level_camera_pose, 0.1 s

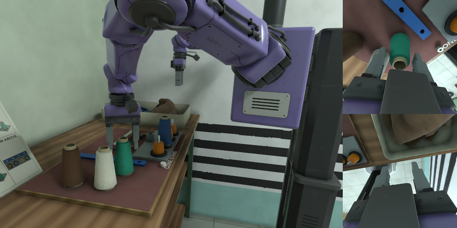R 44 105 1141, 0 100 0, 21 0 98, 50. L -134 239 591, 0 100 0, 95 0 30, 60. Base. Camera 341, 1 23 97, 100 -3 0
R511526535500600500521500598050 L467560398500600500595500530060 B500500500

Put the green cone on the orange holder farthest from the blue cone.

hold
